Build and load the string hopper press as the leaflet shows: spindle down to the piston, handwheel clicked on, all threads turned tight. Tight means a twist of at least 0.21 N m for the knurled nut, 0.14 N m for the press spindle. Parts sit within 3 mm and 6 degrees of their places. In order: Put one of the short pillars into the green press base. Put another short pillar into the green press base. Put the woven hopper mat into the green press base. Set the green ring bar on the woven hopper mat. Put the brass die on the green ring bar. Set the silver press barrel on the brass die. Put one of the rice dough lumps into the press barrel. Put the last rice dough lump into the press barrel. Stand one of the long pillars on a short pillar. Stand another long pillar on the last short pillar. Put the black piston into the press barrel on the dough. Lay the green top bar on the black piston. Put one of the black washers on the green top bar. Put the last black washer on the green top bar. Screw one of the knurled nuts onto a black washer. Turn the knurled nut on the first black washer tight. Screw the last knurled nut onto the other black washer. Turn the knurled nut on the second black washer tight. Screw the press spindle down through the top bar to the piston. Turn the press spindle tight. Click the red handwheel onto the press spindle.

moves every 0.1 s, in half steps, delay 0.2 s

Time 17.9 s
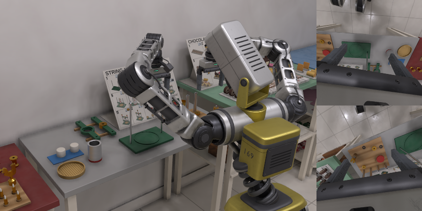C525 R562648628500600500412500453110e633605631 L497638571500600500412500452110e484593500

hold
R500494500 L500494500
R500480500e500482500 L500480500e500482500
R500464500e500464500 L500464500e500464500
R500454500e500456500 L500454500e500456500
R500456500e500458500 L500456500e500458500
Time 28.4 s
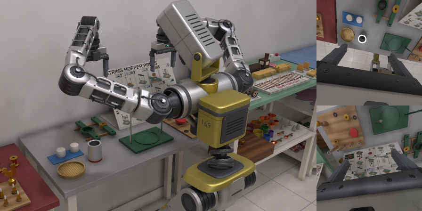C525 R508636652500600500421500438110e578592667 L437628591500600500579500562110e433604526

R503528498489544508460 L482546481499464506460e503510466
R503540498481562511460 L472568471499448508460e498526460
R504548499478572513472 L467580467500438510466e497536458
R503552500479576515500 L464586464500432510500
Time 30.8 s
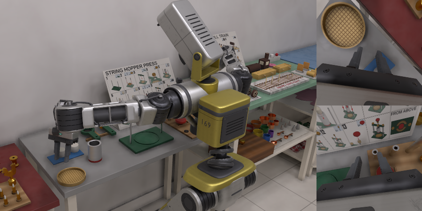C525 R520692660463570562585499552042e583629679 L407704559490597476407500537036e433629506

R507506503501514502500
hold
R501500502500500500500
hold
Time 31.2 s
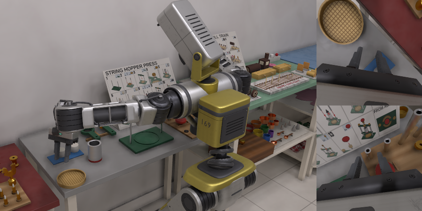C525 R522694661471567568592500539042e578634679 L407704559490597476407500537036e433629506

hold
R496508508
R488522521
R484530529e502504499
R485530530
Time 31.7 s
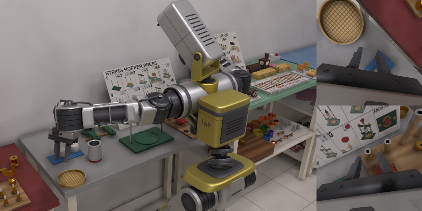C525 R522695662471567568592500539042e578634679 L407704559490597476407500537036e433629506

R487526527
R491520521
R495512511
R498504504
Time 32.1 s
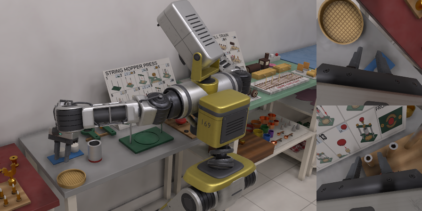C525 R519702669471567568592500539042e579635679 L407704559490597476407500537036e433629506

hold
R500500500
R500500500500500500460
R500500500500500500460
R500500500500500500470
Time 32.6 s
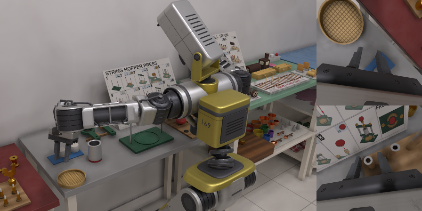C525 R518703670471567568592500539042e580636679 L407704559490597476407500537036e433629506

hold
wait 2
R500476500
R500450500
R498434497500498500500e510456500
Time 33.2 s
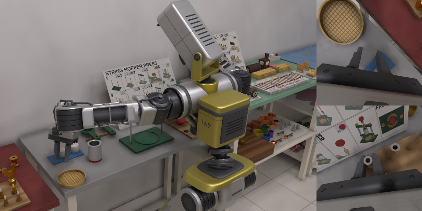C525 R518703670471567568592500539017e580636679 L407704559490597476407500537036e433629506

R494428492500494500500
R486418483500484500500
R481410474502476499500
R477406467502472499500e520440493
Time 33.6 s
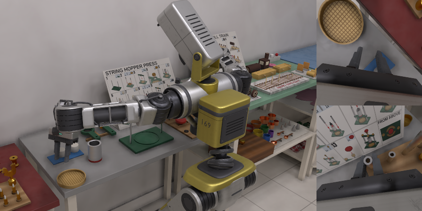C525 R517688668469567567591500542017e584625679 L407704559490597476407500537036e433629506

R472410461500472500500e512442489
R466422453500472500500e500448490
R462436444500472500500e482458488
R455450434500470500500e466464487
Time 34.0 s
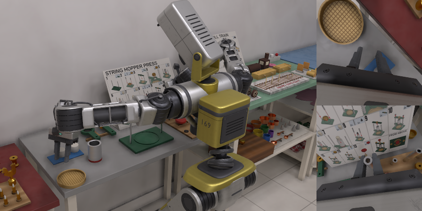C525 R513670662457567561582500558017e586616678 L407704559490597476407500537036e433629506

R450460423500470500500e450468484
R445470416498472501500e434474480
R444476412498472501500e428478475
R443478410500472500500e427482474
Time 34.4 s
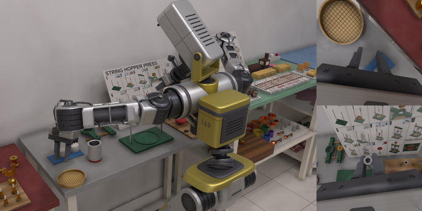C525 R503658648445567550567499574017e579607674 L407704559490597476407500537036e433629506

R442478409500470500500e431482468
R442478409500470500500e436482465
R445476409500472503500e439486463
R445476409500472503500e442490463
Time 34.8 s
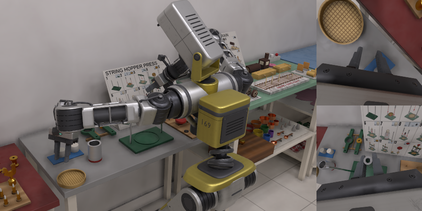C525 R491653628436567537550499587017e563603668 L407704559490597476407500537036e433629506

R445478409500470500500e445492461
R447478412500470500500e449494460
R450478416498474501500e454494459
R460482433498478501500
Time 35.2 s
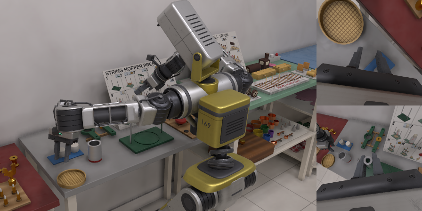C525 R477648606429567520527499596017e547600657 L407704559490597476407500537036e433629506

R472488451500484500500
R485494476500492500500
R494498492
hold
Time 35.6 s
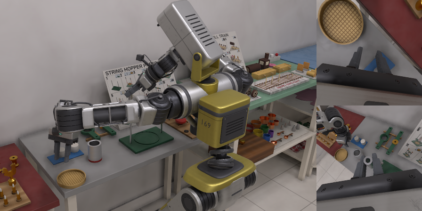C525 R470645592427567510513500599017e541599651 L407704559490597476407500537036e433629506

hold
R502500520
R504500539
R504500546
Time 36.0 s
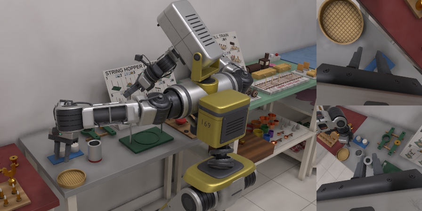C525 R469645594427567510513500599017e542600653 L407704558490597476407500537036e433629506

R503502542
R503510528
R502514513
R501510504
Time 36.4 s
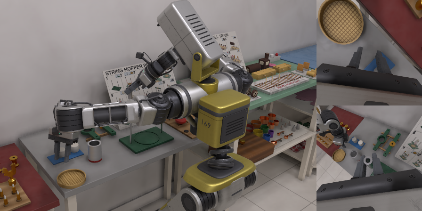C525 R470645602427567510513500599017e546602658 L407704559490597476407500537036e433629506

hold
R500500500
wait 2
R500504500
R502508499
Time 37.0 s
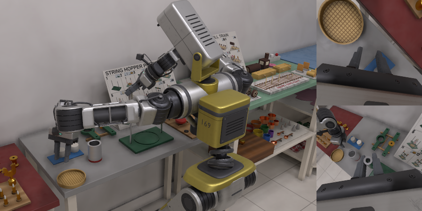C525 R470647603427567510513500599017e547603659 L407704559490597476407500537036e433629506

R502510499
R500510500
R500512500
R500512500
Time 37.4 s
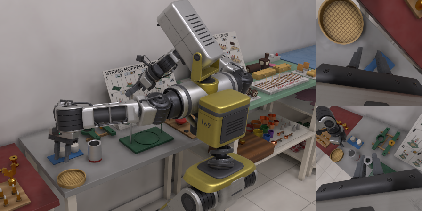C525 R470649603427567510513500599017e547604659 L407704559490597476407500537036e433629506

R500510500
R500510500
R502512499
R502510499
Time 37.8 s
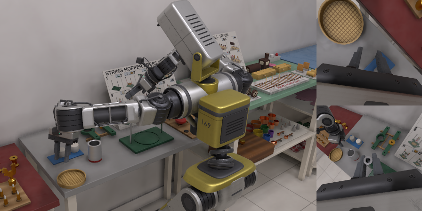C525 R470651603427567510513500599017e546605660 L407704559490597476407500537036e433629506

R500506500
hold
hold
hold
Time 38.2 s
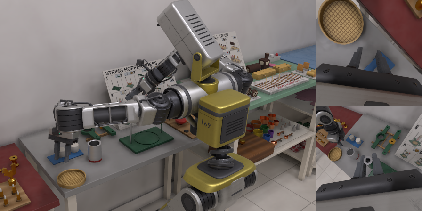C525 R470653603427567510513500599017e545606660 L407704559490597476407500537036e433629506

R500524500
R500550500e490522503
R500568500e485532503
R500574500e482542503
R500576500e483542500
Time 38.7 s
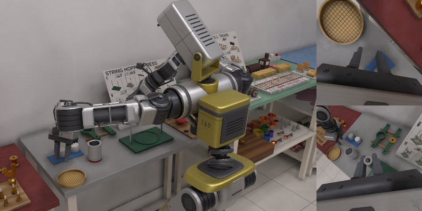C525 R470660603427567510513500599017e543610660 L407704559490597476407500537036e433629506

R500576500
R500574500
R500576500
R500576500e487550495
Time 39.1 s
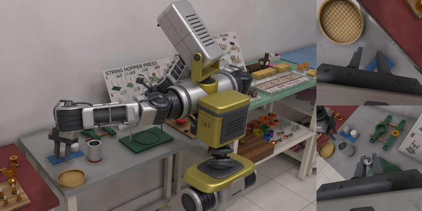C525 R470675603427567510513500599017e540618660 L407704559490597476407500537036e433630506

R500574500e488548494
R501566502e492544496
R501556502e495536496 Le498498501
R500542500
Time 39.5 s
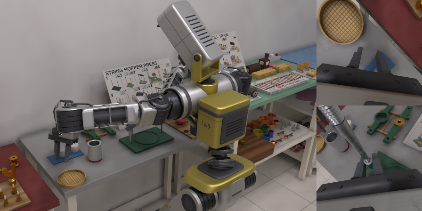C525 R470691602427567510513500599017e538629659 L407704559490597476407500537036e433630506

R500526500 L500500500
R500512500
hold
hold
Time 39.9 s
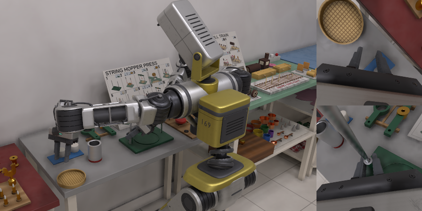C525 R470701603427567510513500599017e537636658 L407704559490597476407500537036e433630506

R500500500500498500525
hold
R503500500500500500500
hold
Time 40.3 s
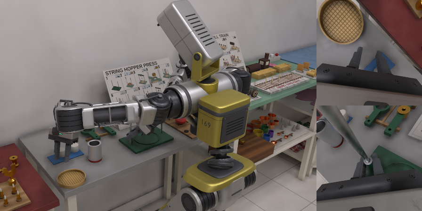C525 R470701603426567509512500599031e537636658 L407704559490597476407500537036e433630506

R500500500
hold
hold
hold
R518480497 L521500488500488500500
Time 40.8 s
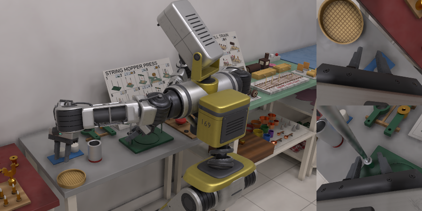C525 R470701603426567509512500599042e537636659 L407704559490597476407500537036e433630506

R537456496 L543500471500476500500
R547436501500506500500 L563500457500466500500
R545426507500512500500e512450506 L576500451500458500500
R535414522500522500500e511440502 L579500449500456500500
